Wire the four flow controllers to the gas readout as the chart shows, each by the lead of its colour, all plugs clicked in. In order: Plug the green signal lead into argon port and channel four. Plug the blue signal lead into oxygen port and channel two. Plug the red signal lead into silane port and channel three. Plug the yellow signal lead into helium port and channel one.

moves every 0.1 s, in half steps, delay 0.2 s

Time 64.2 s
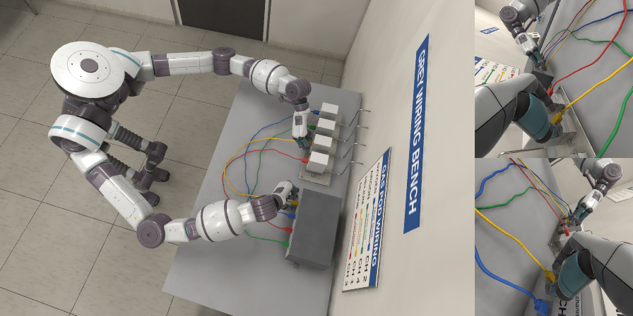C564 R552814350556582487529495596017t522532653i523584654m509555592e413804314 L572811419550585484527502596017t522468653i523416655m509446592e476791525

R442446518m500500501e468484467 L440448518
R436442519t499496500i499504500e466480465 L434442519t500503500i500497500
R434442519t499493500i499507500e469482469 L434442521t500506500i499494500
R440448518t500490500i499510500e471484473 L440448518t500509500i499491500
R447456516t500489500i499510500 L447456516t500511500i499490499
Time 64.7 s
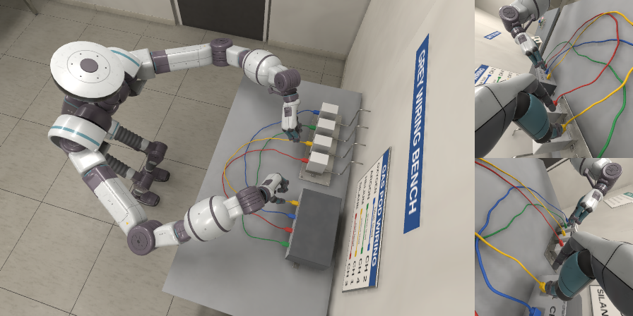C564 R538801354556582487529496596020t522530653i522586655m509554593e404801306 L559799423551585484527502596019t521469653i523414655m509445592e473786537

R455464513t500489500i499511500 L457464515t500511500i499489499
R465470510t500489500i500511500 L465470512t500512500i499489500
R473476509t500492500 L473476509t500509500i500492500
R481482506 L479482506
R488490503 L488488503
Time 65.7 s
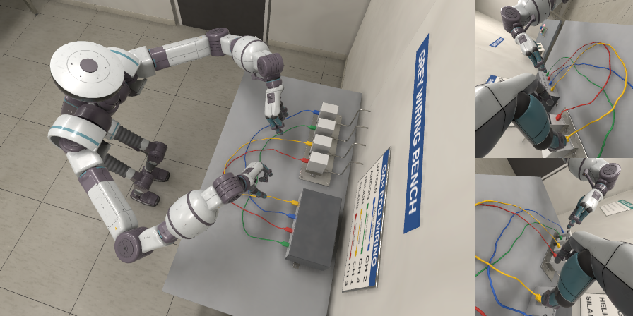C564 R523789358556582487529495596048t521511654i522605655m509554593e398797301 L544786428550585484527502596049t521489653i522395654m509445592e471783545

hold
hold
hold
hold
hold
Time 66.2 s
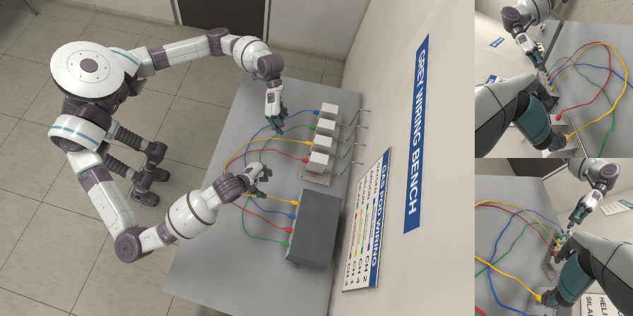C564 R523789358556582487529495596048t521511654i522605655m509554593e398797301 L544786428550585484527502596049t521489653i522395654m509445592e471783545

hold
hold
hold
hold
hold
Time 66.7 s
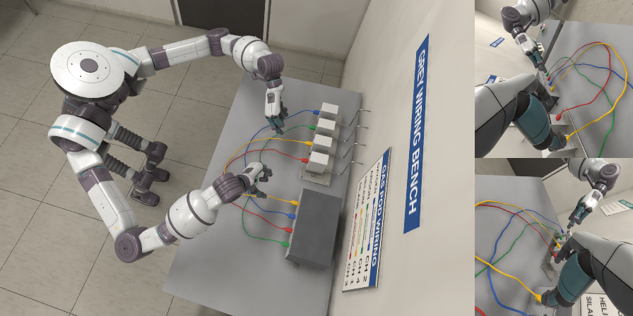C564 R523789358556582487529495596048t521511654i522605655m509554593e398797301 L544786428550585484527502596049t521489653i522395654m509445592e471783545

done
